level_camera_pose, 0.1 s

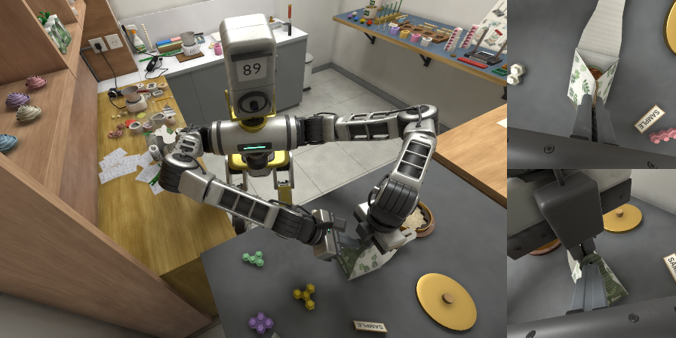R 209 596 248, 83 56 -4, -5 0 -100, 0. L 246 606 253, 0 100 0, 31 0 -95, 3. Base. Camera 721, -6 75 66, 100 9 0
R552649312583556496495500400000 L562652313500600500531500405003 B500500500

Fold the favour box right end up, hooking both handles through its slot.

R553650313583556497496500400000 L561652313500600500531500405001
